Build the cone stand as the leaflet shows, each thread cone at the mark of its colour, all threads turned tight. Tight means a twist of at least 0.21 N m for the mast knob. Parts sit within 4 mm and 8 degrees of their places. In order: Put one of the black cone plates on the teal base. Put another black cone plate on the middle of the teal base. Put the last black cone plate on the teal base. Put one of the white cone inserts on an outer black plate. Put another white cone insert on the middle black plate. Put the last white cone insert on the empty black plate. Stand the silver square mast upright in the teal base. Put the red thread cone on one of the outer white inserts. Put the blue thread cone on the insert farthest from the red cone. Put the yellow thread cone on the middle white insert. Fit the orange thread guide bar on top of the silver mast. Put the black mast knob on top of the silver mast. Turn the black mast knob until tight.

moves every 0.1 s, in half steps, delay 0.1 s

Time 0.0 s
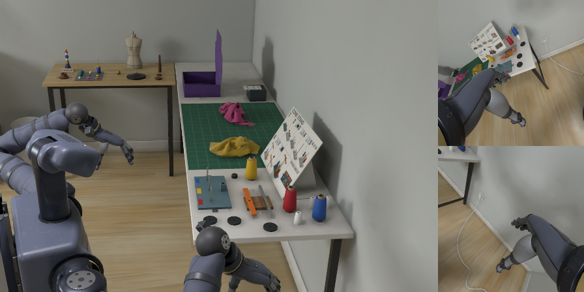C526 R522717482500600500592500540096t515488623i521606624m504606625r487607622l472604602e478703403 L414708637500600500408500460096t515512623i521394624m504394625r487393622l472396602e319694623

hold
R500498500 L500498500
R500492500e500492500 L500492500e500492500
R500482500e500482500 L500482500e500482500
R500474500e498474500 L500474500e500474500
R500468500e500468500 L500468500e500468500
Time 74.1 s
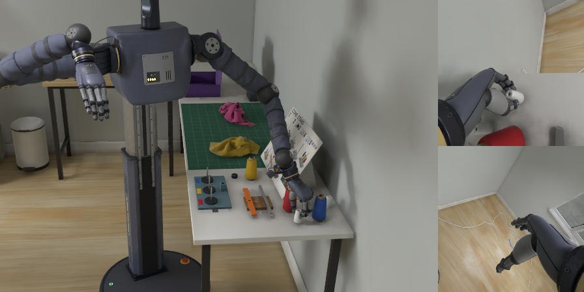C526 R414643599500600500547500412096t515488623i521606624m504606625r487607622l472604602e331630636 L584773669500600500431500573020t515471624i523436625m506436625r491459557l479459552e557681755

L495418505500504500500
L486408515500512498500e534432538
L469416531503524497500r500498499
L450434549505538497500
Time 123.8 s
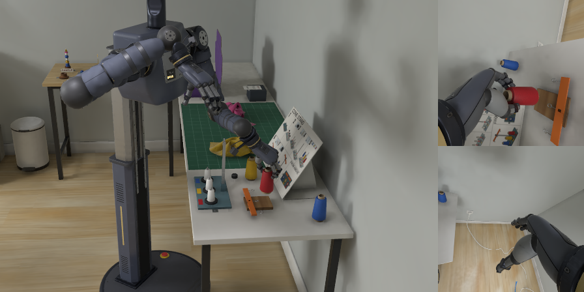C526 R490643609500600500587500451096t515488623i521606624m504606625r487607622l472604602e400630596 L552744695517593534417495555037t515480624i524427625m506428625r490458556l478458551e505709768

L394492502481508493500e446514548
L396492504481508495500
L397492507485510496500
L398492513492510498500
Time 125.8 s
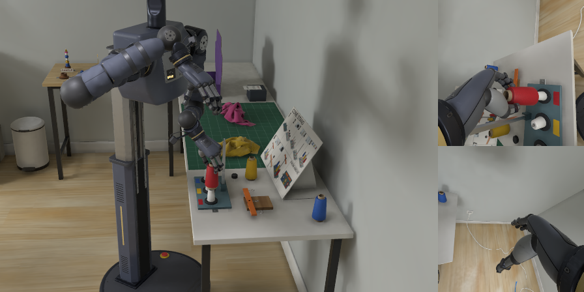C526 R490643609500600500587500451096t515488623i521606624m504606625r487607622l472604602e400630596 L499744702520595524429497570037t515480624i524427625m506428625r490458556l478458551e478713787

L500536500
L500546502
L500548502
L500544500e506500501
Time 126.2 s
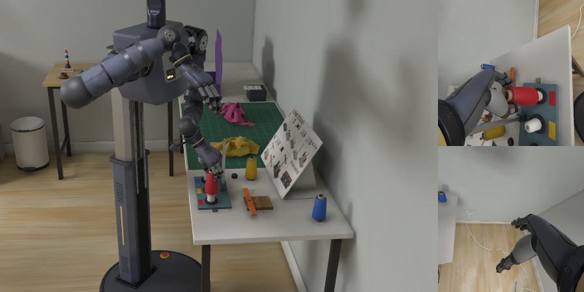C526 R490643609500600500587500451096t515488623i521606624m504606625r487607622l472604602e400630596 L499754702520595524429498570037t515480624i524427625m506428625r490458556l478458551e478713789

L500534500
L500522500
L500510500
hold
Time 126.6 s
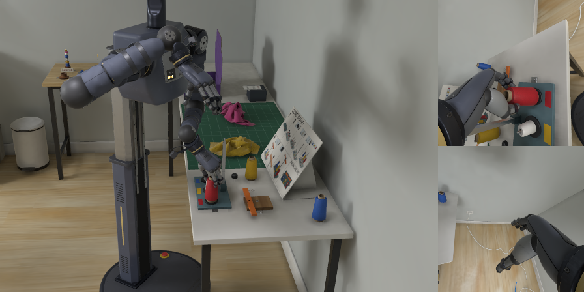C526 R490643609500600500587500451096t515488623i521606624m504606625r487607622l472604602e400630596 L499759702520595524429498570037t514480624i524427625m506428625r490458556l478458551e478713789

hold
hold
Lt504473493i498515497m500513497r500499500
L501502502t501491498i499505499m500504499r500499500
L500500502t500501500i500499500m500499500r500501500
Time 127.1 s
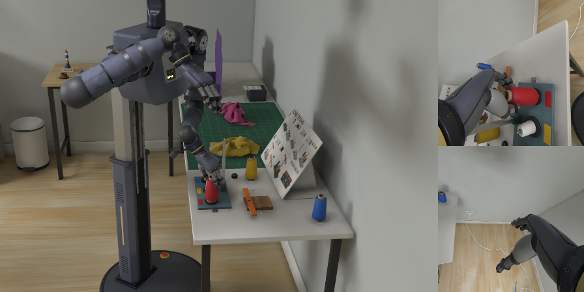C526 R490643609500600500587500451096t515488623i521606624m504606625r487607622l472604602e400630596 L499759702520595523429498570038t514480624i524427625m506428625r490457556l478458551e478713789

L500498500t500502500i500498500m500498500r500501500
L498484500t500502500i500497500m500497500
L499468496t500503500i500496500m500496500
L508452492500498502500t500508500i500492500m500492500r500501504l500501503
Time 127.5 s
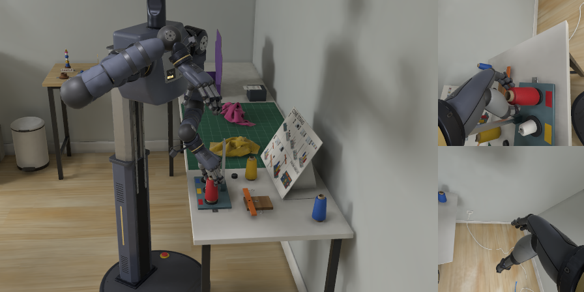C526 R490643609500600500587500451096t515488623i521606624m504606625r487607622l472604602e400630596 L499757702520595524429498570044t514483624i524424625m506425625r490458556l478458551e478713789

L524444488495496503500t501506500i500494500
L558460482490492506500t501503500i500497500r500501507l501502506
L590482480485486509500l501501503e544498489
L604494479483486510500r500500504
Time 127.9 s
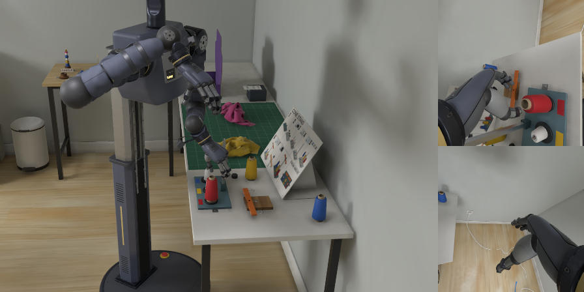C526 R489643609500600500587500451096t515488623i521606624m504606625r487607622l472604602e400630596 L508748699516597519426499567056t515489624i524418625m506418625r490460562l478460556e480713786

L608498480481486510500r500500502l500500502
L606498480481486510500r500500502
L604498481483486508500
L604498481486488507500l501500502
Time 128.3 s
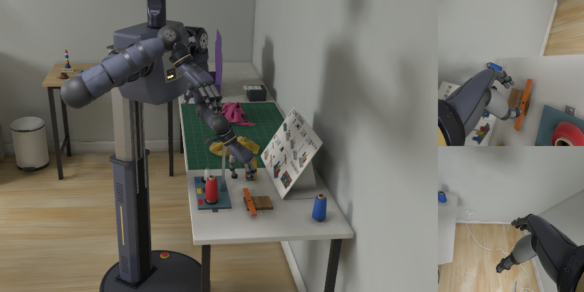C526 R490643609500600500587500451096t515488623i521606624m504606625r487607622l472604602e400630596 L531747694507600507419501558056t515489624i524418625m506418625r490460565l478461558e491713784

L604498479484488506500e553490478
L604498479484488506500
L606500480486488507500
L604498479485488509500
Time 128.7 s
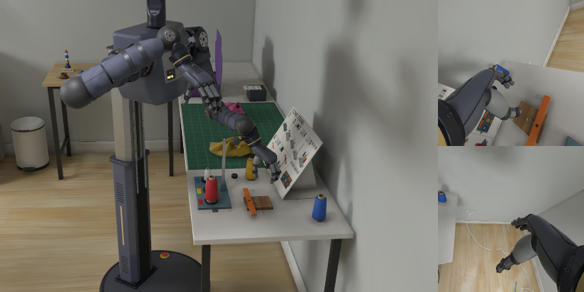C526 R490643609500600500587500451096t515488623i521606624m504606625r487607622l472604602e400630596 L554747689501600496414502550056t515489624i524418625m506418625r490460566l479461559e502710779

L602498479483488508500
L602498479484488506500
L602500479486488507500e555472464
L604500481486488507500e567460472
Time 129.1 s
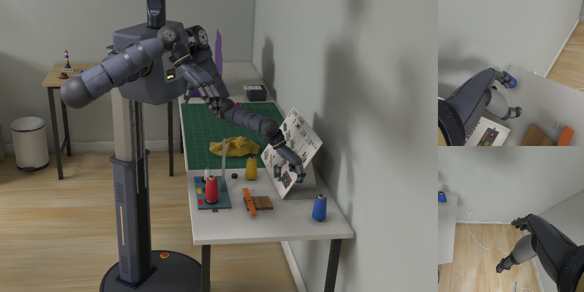C526 R490643609500600500587500451096t515488623i521606624m504606625r487607622l472604602e400630596 L577747683495599485409502542056t515489624i524418625m506418625r490460566l479461559e512706770

L605500484484486506500e564456467
L600506482484486506500e553458456
L587514483484488506500e542458449
L561522489488490505500e527468457
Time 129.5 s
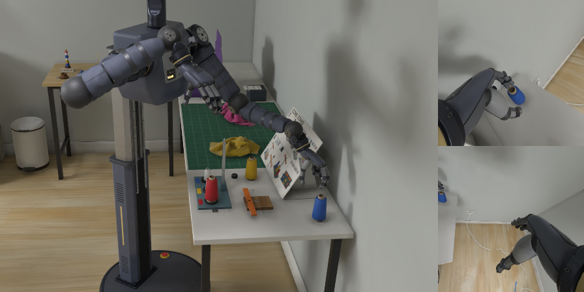C526 R490643609500600500587500451096t515488623i521606624m504606625r487607622l472604602e400630596 L600748679491596473406500533056t515489624i524418625m506418625r490460566l479461559e526697762

L533526494493494504500
L513518499496496501500
hold
hold
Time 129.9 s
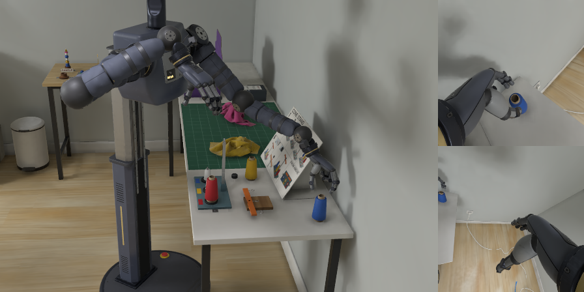C526 R490643609500600500587500451096t515488623i521606624m504606625r487607622l472604602e400630596 L607752677490594467404500529056t515489624i524418625m506418625r490460566l479461559e531692755

hold
L500514500
L502530500
L502542500
